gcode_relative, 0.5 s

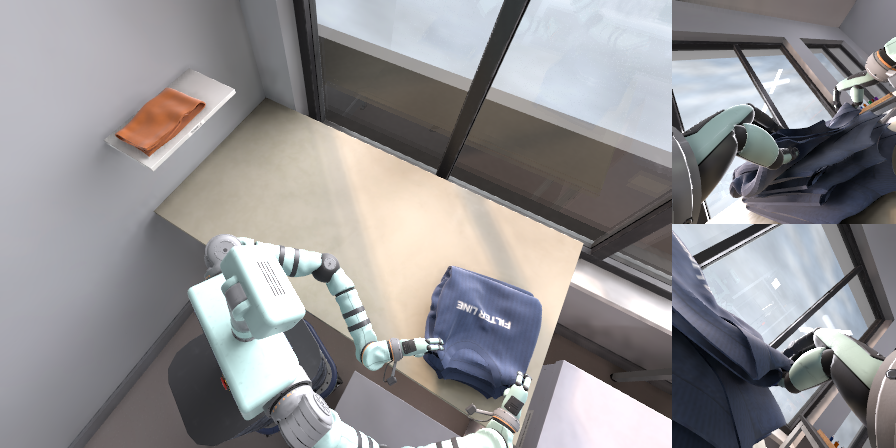R 637 -480 86, 77 20 -61, 57 23 79, 4, tips 14 32 103, 19 47 105, 3 48 105. L 499 -297 85, 73 -44 -52, -54 8 -84, 4, tips 14 -31 104, 16 -48 105, 3 -47 105. Base. Camera 205 -256 1151, 22 40 -89, 84 -55 -3

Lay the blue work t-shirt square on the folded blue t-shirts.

T1 G91 G1 X-8.5 Y-6.0 Z-9.0 A0.0 B0.0 C0.0 S0.0
T1 M100 (index) 0.2 -1.3 -0.7
T2 G91 G1 X-9.1 Y-5.7 Z-9.3 A0.0 B0.0 C0.0 S0.0
